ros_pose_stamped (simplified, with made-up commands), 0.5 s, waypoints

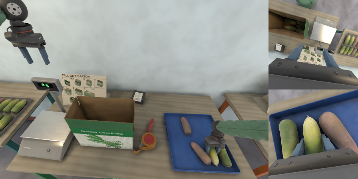R 385 -857 30, -39 13 -91, 32 95 0, 55. L 851 55 618, -7 3 -100, 34 94 0, 70. Base. Camera 235 -224 915, 70 -23 -68, -29 -96 2
right_pose: {position: {x: 0.3854, y: -0.8568, z: 0.0301}, orientation: {x: -0.159, y: -0.965, z: -0.033, w: 0.206}}
right_gripper: {position: 0.0554}
left_pose: {position: {x: 0.8508, y: 0.0555, z: 0.6180}, orientation: {x: -0.172, y: -0.984, z: -0.007, w: 0.035}}
left_gripper: {position: 0.0703}
base: {forward: 0.0000, left: 0.0000, turn_left: 0.000}

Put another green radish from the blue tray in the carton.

right_pose: {position: {x: 0.3940, y: -0.8281, z: 0.1301}, orientation: {x: -0.164, y: -0.965, z: -0.034, w: 0.203}}
right_gripper: {position: 0.0530}
left_pose: {position: {x: 0.8507, y: 0.0547, z: 0.6183}, orientation: {x: -0.172, y: -0.984, z: -0.007, w: 0.035}}
base: {forward: 0.0004, left: -0.0004, turn_left: 0.000}
